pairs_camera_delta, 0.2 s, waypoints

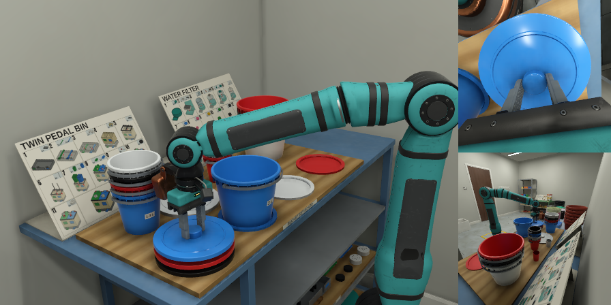R -90 195 1234, 4 93 37, -70 29 -65, 42. Camera 722, -4 -93 -37

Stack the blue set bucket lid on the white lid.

position x=-2 y=-27 z=-10 rotation rx=+0.0 ry=-0.4 rz=-0.2 grip=-14
